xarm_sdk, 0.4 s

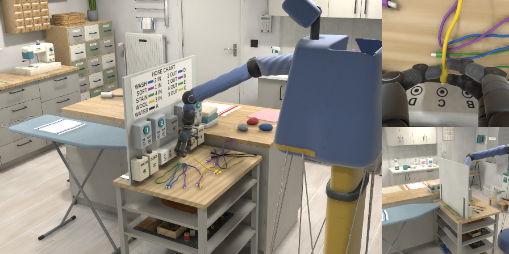R 876 -240 75, 17 0 -99, 0 100 0, 5, tips 0 -17 159, 15 8 162, -15 13 161. Base. Camera -515 1993 1134, 49 -81 -32, -86 -51 -2
arm.set_servo_cartesian([876.1, -239.8, 74.9, 179.8, 9.9, -180.0])
arm.set_gripper_position(29)
arm.move_thumb(0.0, -17.2, 158.9)
arm.move_index(15.2, 8.3, 162.5)
arm.move_middle(-15.2, 12.8, 160.8)
base.move(0.0, 0.0, 0.0)

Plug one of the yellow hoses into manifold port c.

arm.set_servo_cartesian([881.2, -241.0, 76.4, 179.9, 11.7, -179.5])
arm.set_gripper_position(0)
arm.move_thumb(0.0, -12.9, 157.0)
arm.move_index(15.2, 2.6, 159.0)
arm.move_middle(-15.2, 8.3, 158.7)
